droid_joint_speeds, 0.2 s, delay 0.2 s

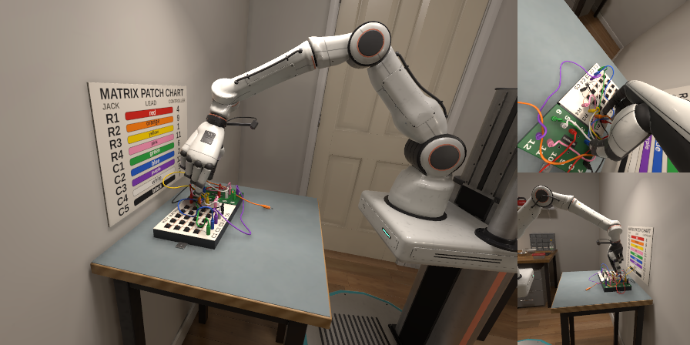R joints 8 37 81 -135 -62 86, 731 -36 97, 20 -29 -94, 15 95 -26, 46, tips 21 20 177, 21 113 178, 9 62 105, -14 57 94, -31 55 84. Torso joints 516. Base. Camera 557 677 413, 0 -94 -34, -100 -3 9

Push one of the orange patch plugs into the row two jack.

[0.00, 0.03, 0.02, 0.00, 0.05, -0.04, 0.66, 0.000, 0.000, 0.000, 0.000, 0.000, 0.000, 0.000, 0.000, 0.000, 0.000, 0.000, 0.000, 0.000, 0.000, 0.000, 0.000, 0.000, 0.000, 0.00]
